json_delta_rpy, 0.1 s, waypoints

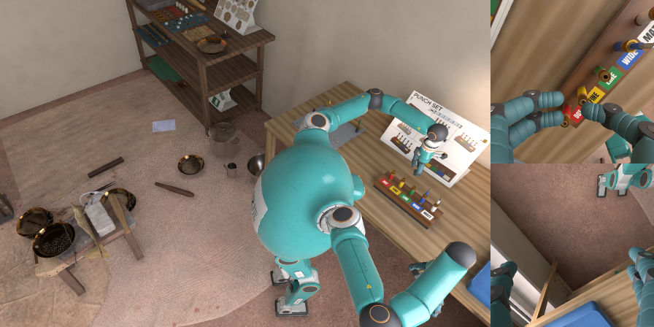R 277 -402 239, 0 0 -100, 0 100 0, 126, tips 0 -75 146, 12 74 147, -12 74 147. L 503 140 168, 2 4 -100, -41 -91 -5, 17, tips 0 18 130, 12 -17 131, -12 -16 131. Base. Camera -325 -768 1306, 5 66 -75, 100 -8 0

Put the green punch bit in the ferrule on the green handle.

{"right": {"position": {"x": -0.7, "y": 0.2, "z": 0.4}}, "left": {"position": {"x": -14.6, "y": 71.3, "z": -10.0}, "rotation": {"roll": 0.9, "pitch": 0.4, "yaw": -0.4}, "thumb": {"thumb_x": 0.0, "thumb_y": 0.4, "thumb_z": 0.1}, "index": {"index_x": 0.0, "index_y": 0.5, "index_z": -0.2}, "middle": {"middle_x": 0.0, "middle_y": -0.5, "middle_z": 0.0}}, "base": {"forward": 0.2, "left": 0.6, "turn_left": 0.0}}
